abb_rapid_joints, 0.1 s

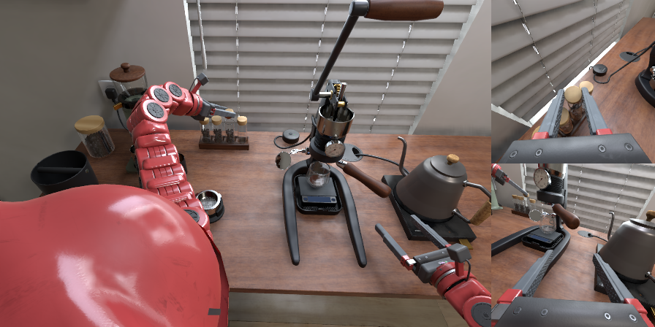R joints 7 7 -9 27 47 -28 125, 652 79 91, 52 83 -22, 86 -51 9, 80. L joints 44 24 15 11 -117 29 -57, 620 667 146, 85 -3 -53, -3 -100 1, 33. Torso joints 515. Camera 140 63 637, 49 53 -69, 73 -68 0
T_ROB_R: MoveAbsJ [6.9,6.7,-9.0,27.0,47.3,-27.8,124.6], vmax, fine, tool0;
T_ROB_R: g_MoveTo 80.0;
T_ROB_L: MoveAbsJ [44.4,23.7,14.8,10.7,-116.8,29.4,-57.2], vmax, fine, tool0;
T_ROB_L: g_MoveTo 33.3;
Set_torso [514.9];

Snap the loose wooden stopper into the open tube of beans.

T_ROB_L: MoveAbsJ [44.5,23.6,14.8,10.8,-117.0,29.3,-57.3], vmax, fine, tool0;
T_ROB_L: g_MoveTo 1.5;
